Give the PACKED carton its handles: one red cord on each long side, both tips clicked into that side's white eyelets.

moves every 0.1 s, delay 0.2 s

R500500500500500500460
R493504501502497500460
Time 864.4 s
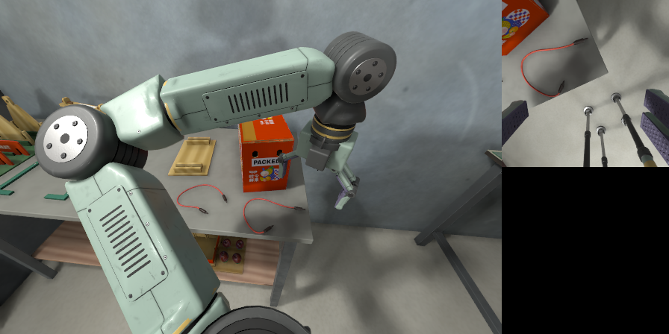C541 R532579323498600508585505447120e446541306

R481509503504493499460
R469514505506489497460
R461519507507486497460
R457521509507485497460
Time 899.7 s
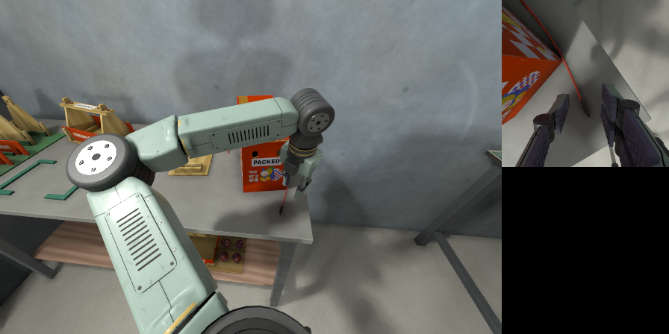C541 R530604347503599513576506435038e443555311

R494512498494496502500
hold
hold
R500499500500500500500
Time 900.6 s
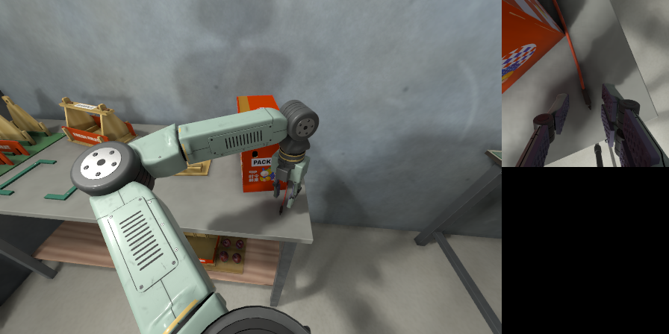C541 R525612346500600500582500443037e442560312

R501517501
R500515500
R500511500
R500507500
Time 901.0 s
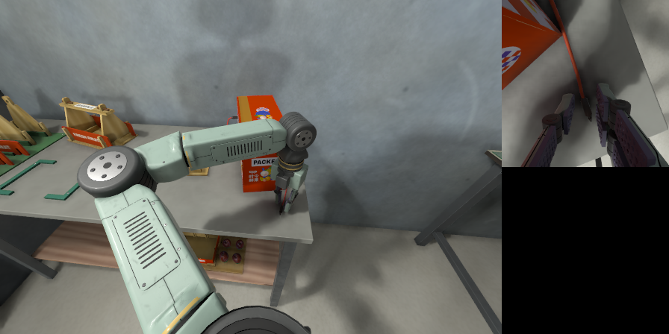C541 R526619346500600500583500444025e442563313

R500503500
R500502500500500500490
R500503500500500500490
R500503500500500500490
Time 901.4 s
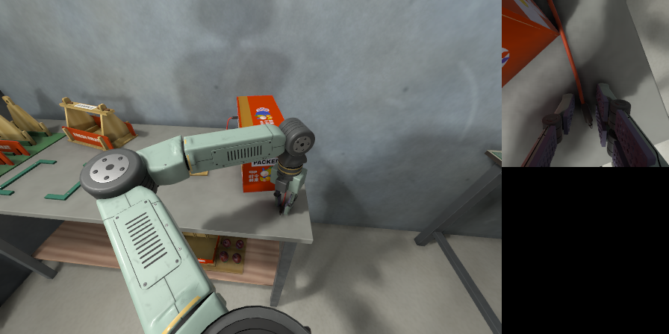C541 R525622347500600500583500444025e442564313

R500503500500500500490
R500502500500500500484
hold
hold
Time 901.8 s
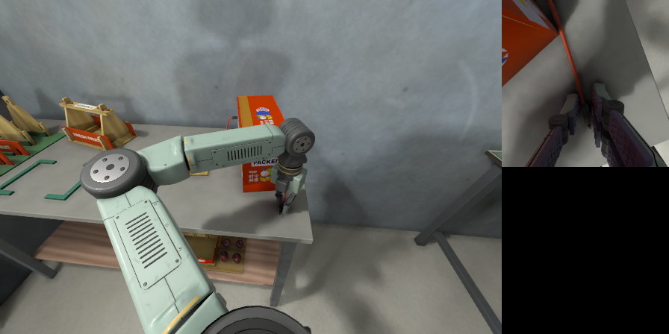C541 R525622347500600500583500444014e442564313

hold
hold
hold
hold
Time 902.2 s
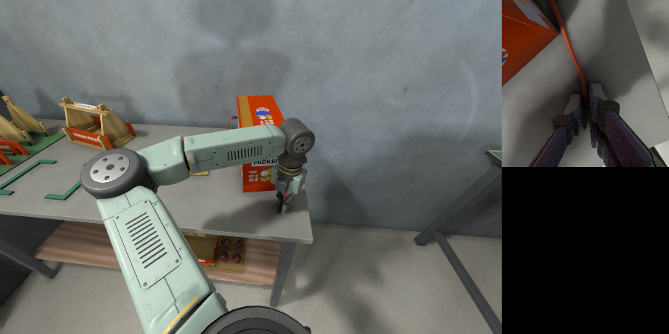C541 R526622346500600500583500444008e442564313

hold
hold
R502491500502501500500
R506480502506503499500
R519474507512508498500
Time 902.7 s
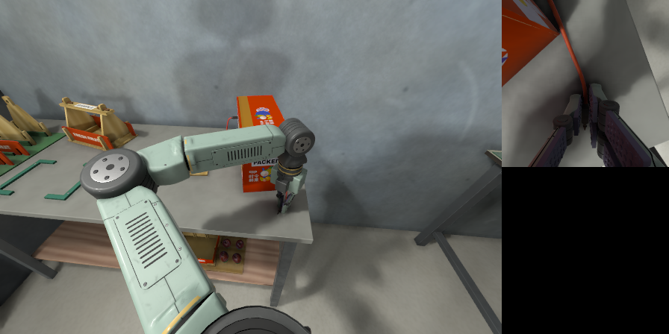C541 R526622346500600500583500444008e442564313

R533474512516511498500
R541476518516512499500
R541477523515512500500
R535477530512512501500
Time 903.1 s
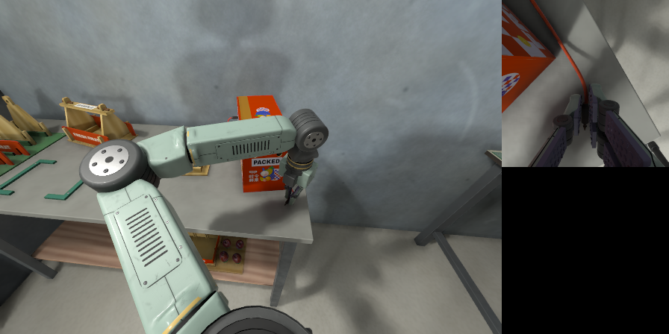C541 R533613349503599515577507437008e445559314

R531476535511512501500
R525477540509512502500
R519477544508512502500
R513478546507511503500
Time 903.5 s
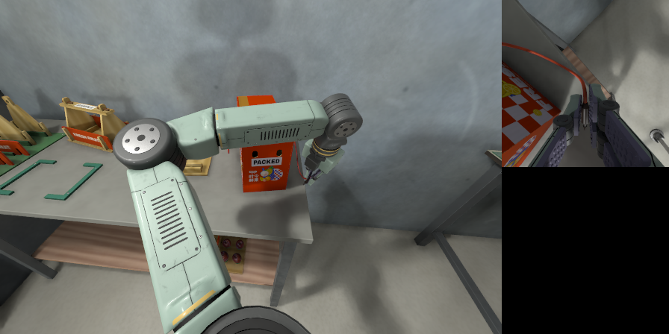C541 R549603361505595532565521427008e458553321

R509478548507510504500
R504480548506510505500
R500481549505511506500
R495483550505511507500
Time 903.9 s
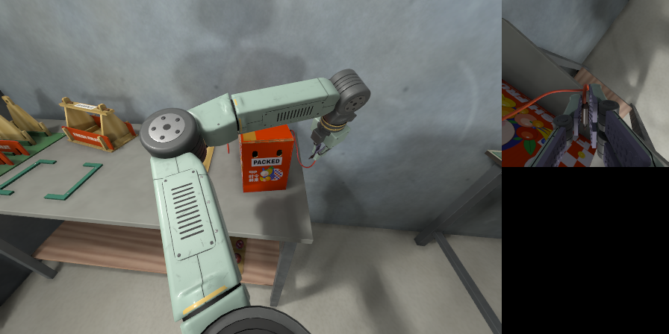C541 R555593380507591540551531420008e467550325

R491485550505510508500
R487488550504510509500
R483491549503510510500
R480494544503509510500
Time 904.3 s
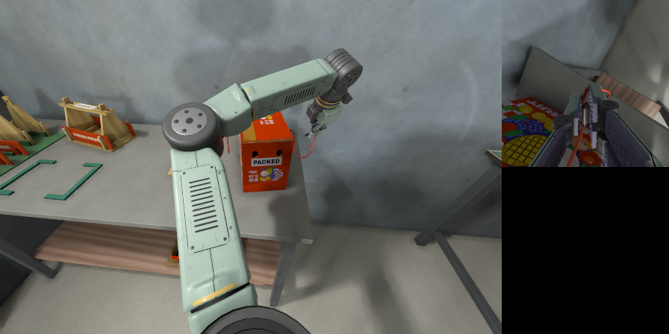C541 R554585401505589545534541415008e476549327

R478496538504508510500
R481497527503507509500
R484499518502505507500
R490500509
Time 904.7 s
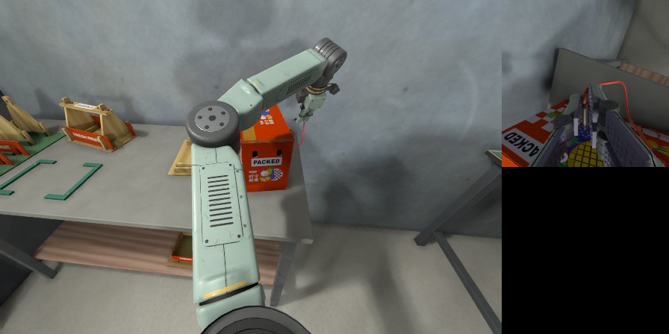C541 R547582419498588548516548414008e484549330

hold
hold
hold
R500500500
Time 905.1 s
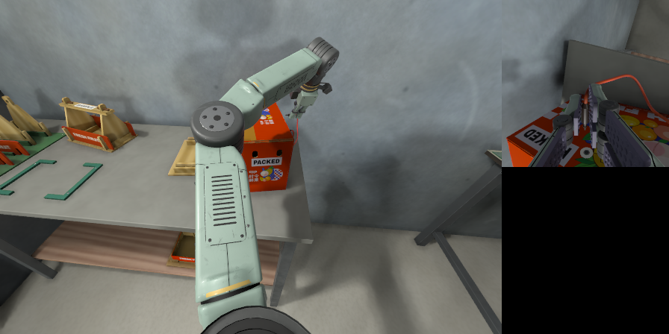C541 R543582424495587550509550414008e485549330

hold
hold
R495500498
R489500497
R485499497
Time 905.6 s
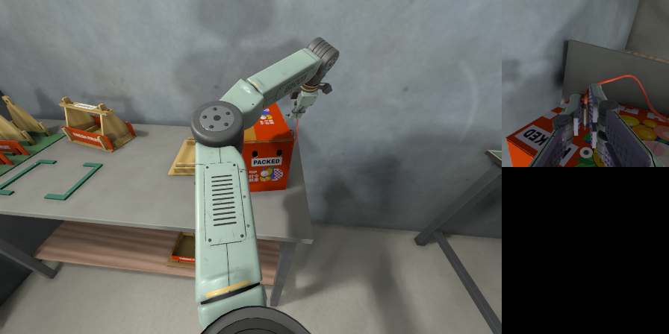C541 R543582424495587550509550414008e485549330

R485500498
R488500499
R491500499
R491500499
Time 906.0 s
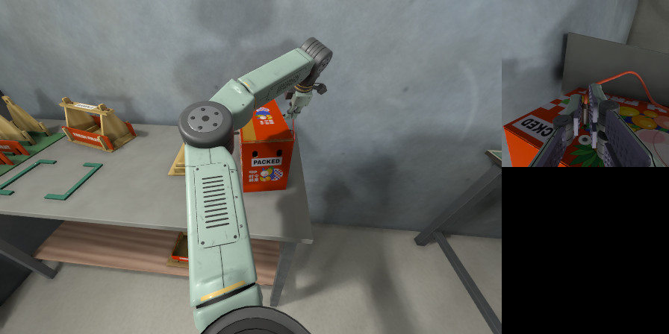C541 R537582423495587550510550414008e480549329

R491500499
R491500499
R489500499
R488501499
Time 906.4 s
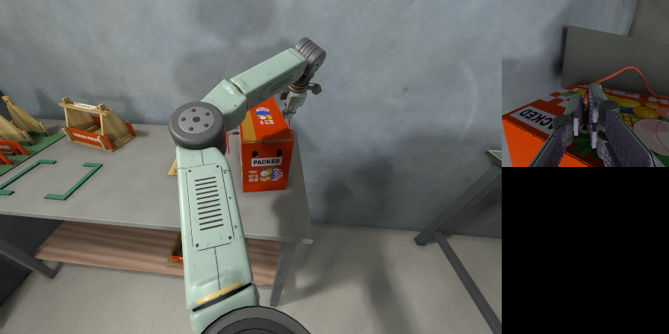C541 R534582423495587550509550414008e476549328

R487501499
R488501500
R489501500499498502500
Re499503501
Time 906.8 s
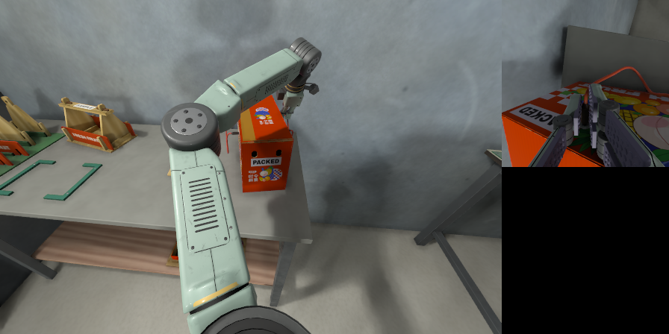C541 R531582422497586550509550414008e473549327

hold
hold
hold
R495501500
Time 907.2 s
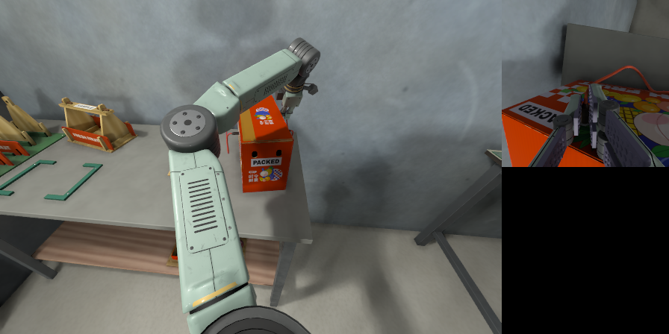C541 R531582422497587550508550414008e473550327

R498501501
R499501501
R500500501
R500500501
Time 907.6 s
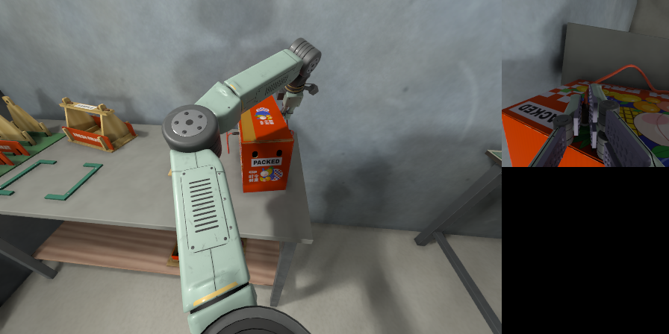C541 R531582422496587550509550414008e474550327

hold
hold
hold
R501500501500500500517
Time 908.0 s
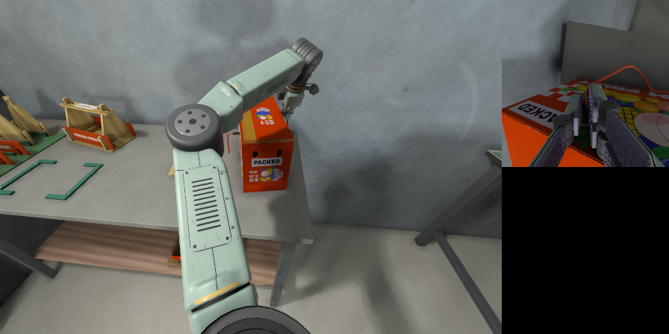C541 R532582422495587549509550414008e475550328

hold
hold
hold
hold
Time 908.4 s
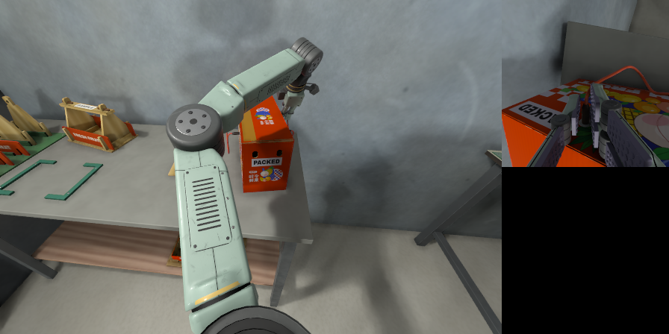C541 R532582423495587549510550414014e475550328

hold
R502498498500500500525
R508490494
R517482489
